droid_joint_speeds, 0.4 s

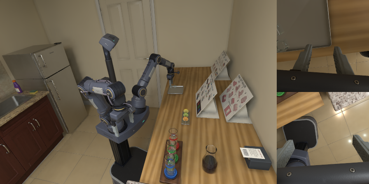R joints 0 6 -5 70 -20 101 -9, 402 -364 433, 0 0 -100, 0 -100 0, 110. L joints 72 27 -15 75 5 59 -79, 127 708 129, -1 0 -100, 12 -99 0, 40. Torso joints 570. Base. Camera 908 -803 991, -57 67 -48, 80 59 -13

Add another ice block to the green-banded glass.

[0.00, 0.00, 0.00, 0.00, 0.00, 0.00, 0.00, 0.00, 0.41, 0.68, -0.01, -1.22, 0.24, 0.55, 0.11, 0.64, 0.000, 0.000, 0.000, 0.000]
